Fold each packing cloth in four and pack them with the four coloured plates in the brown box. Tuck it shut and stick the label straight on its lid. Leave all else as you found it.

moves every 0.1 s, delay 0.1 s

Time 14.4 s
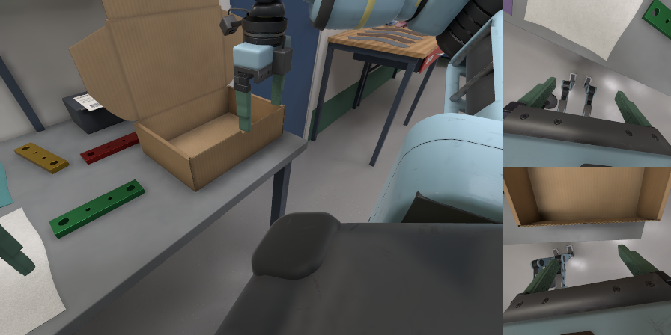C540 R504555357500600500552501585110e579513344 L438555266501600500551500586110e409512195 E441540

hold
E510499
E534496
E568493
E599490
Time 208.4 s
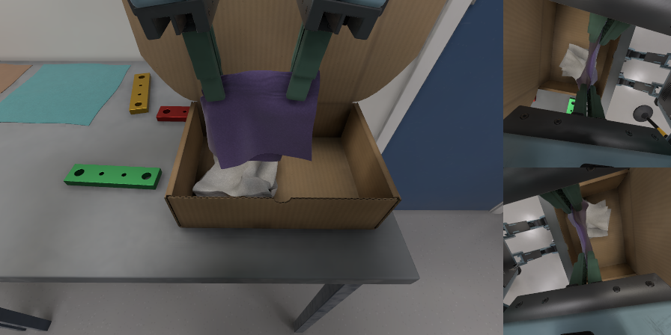C550 R511537309486599500501500600005e589508287 L490539309514599500499500400004e411500283 E500550

B500480500
B500482500
B500484500
B500486500
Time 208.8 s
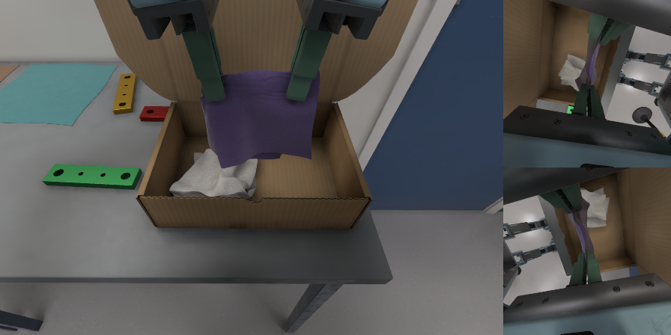C550 R511537309486599500501500600005e589508287 L490539309514599500499500400004e411500283 E500550

B500488500
B500489500
B500491500
B500493500
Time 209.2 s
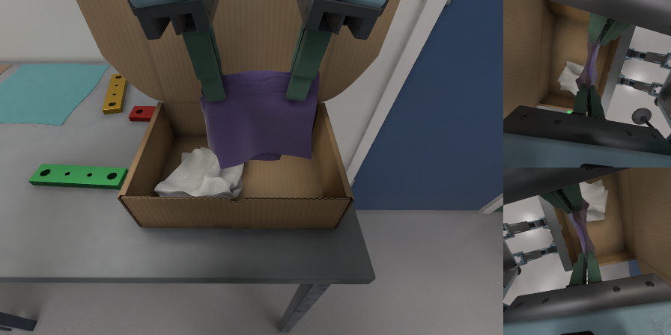C550 R511537309486599500501500600005e589508287 L490539309514599500499500400004e411500283 E500550

B500494500
hold
B500498500
hold
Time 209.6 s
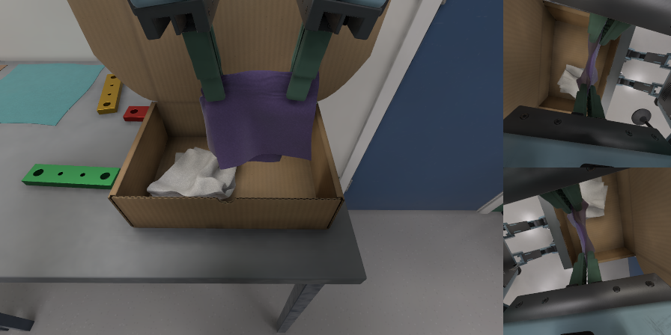C550 R511537309486599500501500600005e589508287 L490539309514599500499500400004e411500283 E500550

hold
hold
hold
hold
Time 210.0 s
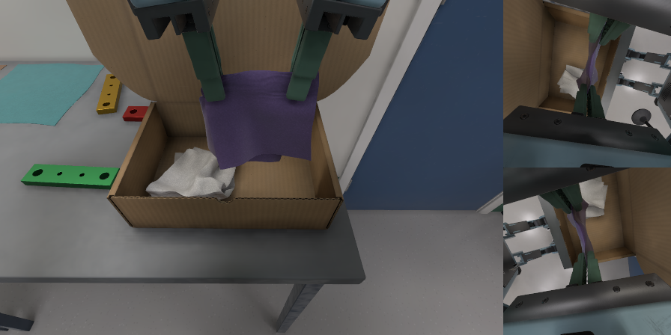C550 R511537309486599500501500600005e589508287 L490539309514599500499500400004e411500283 E500550

hold
hold
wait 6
R501501503502500500500 L501501503502500500500
R502502507504500500500 L502502508504500500500
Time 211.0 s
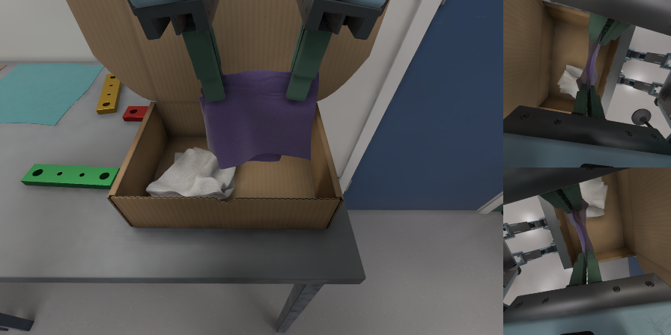C550 R511537309486599500501500600005e589508287 L490539309514599500499500400004e411500283 E500550

R505504513507500500500 L504504513507500500500
R506506518509500499500 L506506518509500500500
R506508520511500499500 L506507520511500500500
R505509520512499500500 L505508520512500500500
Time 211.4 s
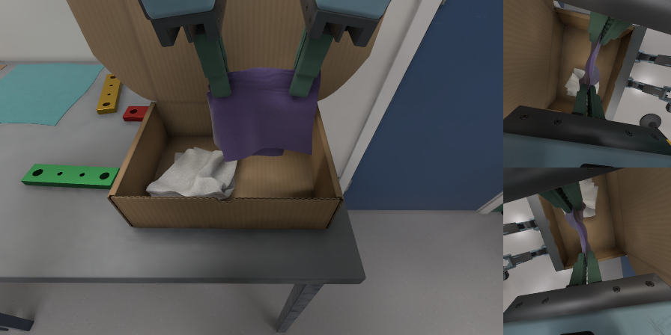C550 R513539314486599510501490600005e591509287 L492541314514599509499510400004e412501283 E500550

R503510518511499500500 L503510519512500500500
R502512517511500500500 L502512517511500499500e498500499
R501514516510500500500 L501513516510500499500
R500515515510500500500e504504500 L500514516510500500500
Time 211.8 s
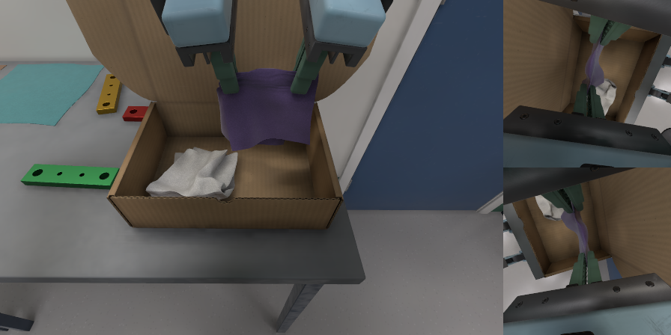C550 R514543322486595526501474596005e594512287 L493545322514596526499526404004e412501284 E500550

R500516514510500500500 L500516515510500500500
R500517513509500500500 L500517513509500500500
R500519510508500500500 L500519511508500500500
R500519508507500500500 L500518509507500500500
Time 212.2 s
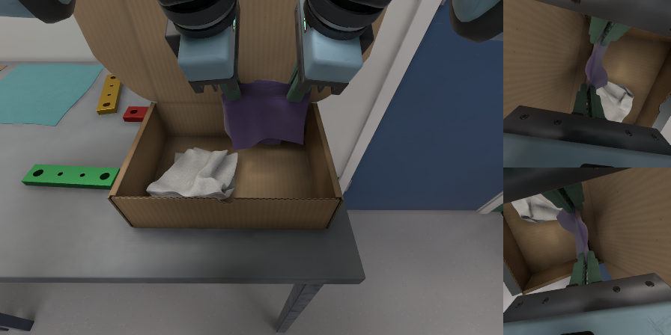C550 R514551329486591540501460592005e596515287 L493552329514591539499540408004e411504285 E500550

R500519506 L499519506504500500500
R500519504502500500500 L500520504502500500500
R500519501500500500500 L500520501
R500518496e500505501 L500518497499500500500
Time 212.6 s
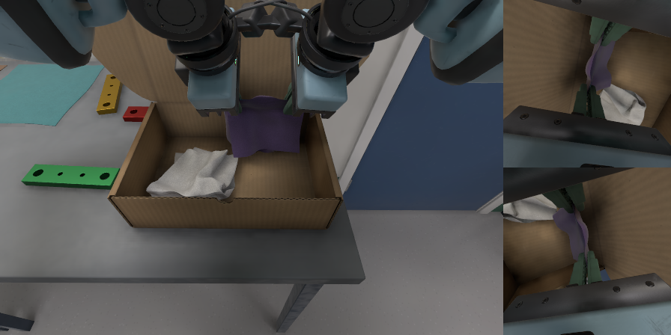C550 R514560332486588546501454589005e597520288 L493562332514588546499546411004e411508287 E500550

R500516490498500500500 L500516491498500499500
R500514485497500500500 L499515486497500500500e498502500
R500515482496500500500 L499514482497500500500
R500514480496500500500 L500513480497500500500
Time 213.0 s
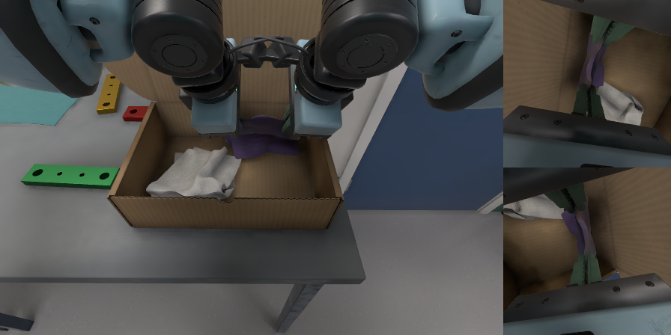C550 R514567327486589543501457590005e598522288 L493569327514589543499543410004e410510287 E500550

R500513480496500500500 L500513481496500500500
R500512482496500500500 L500513482495500500500
R500512482495500500500 L500512482495500500500
R500511481495500500500 L500511482495500500500
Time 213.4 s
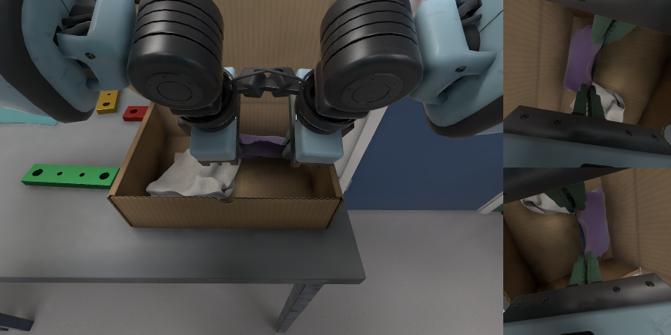C550 R514572320486591539501461592005e598524288 L493574320515591538499539408004e409512287 E500550

R500510481496500500500 L500510482495500500500
R500509483496500500500e501500500 L499509483496500501500e501499500
R500506487496500500500 L499507486497500501500
R500503491 L500504491498500500500
